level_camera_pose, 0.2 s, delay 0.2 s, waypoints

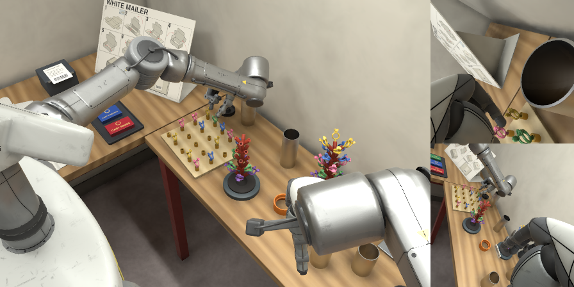R 113 572 363, 0 100 0, 10 0 99, 104, tips 9 -10 133, 25 112 135, 7 113 135, -11 113 131. L -28 876 1032, -38 90 -21, 53 3 -85, 15, tips 15 -29 135, 16 -73 135, 7 -47 80, -11 -43 71. Base. Camera 960, -2 71 71, 100 3 0
R528643341500600500510500599104t500500500i500500500m500500500r500500500 L493719508462590479553503415015t500500500i500500500m500500500r500500500 B500500500

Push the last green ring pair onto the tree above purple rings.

R528643341500600500511500599104 L493720508462590479552503415014i500500501m500501499r500500499
